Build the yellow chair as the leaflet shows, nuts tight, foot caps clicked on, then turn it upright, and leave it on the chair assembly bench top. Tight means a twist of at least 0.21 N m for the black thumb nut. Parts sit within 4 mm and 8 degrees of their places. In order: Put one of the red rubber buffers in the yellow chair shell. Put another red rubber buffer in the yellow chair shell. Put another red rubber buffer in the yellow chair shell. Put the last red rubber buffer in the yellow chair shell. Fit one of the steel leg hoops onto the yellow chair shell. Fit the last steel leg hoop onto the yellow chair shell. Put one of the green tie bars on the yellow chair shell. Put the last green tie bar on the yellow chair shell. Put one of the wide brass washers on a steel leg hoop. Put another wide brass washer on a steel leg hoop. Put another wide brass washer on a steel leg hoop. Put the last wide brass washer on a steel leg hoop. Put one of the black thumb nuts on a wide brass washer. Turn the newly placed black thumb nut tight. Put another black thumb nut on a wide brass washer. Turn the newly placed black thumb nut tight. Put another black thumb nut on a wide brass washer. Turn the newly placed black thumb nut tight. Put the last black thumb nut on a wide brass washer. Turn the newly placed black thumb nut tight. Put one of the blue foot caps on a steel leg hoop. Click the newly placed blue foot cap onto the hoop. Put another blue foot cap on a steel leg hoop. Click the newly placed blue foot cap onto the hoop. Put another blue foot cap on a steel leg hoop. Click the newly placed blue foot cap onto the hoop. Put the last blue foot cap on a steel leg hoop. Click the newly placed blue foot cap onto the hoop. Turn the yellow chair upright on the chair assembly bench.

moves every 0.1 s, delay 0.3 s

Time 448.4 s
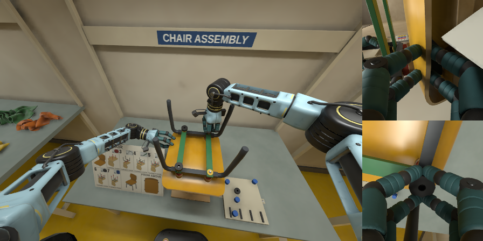C544 R534609347500600500498500600000t520493628i519507629m481504627r481495628e585546290 L488629344596517480485598512001t519510630i519493630m481493631r481511630e411585291

R500498499501541500500t499498501i500497499m500501500r500501499
R500498499501517500500t499492503i500508502m500511503r500490502
R500498499500495500500t499491503i500509502m500512503r500489503
R500499499500470500500t499492502i500509501m500513502r500489502
R500500498500452500500t499494501i500507501m500510502r500491502
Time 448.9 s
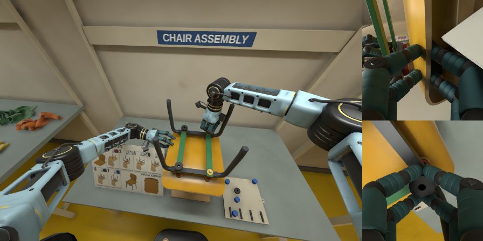C544 R534609347500600500571500570001t520492629i519508629m481505628r481494629e584543290 L488629344596517480485598512001t519510630i519493630m481493631r481511630e411584291

R501500498500440500500t500498500i500502500m500503500r500497500
R501500498500435500500t500501500i500499500m500499500r500501500
R501499498500434500500
R500500498500435500500t500506500i500495500m500495500r500506500
R501500499500445500500t500506500i500495500m500495500
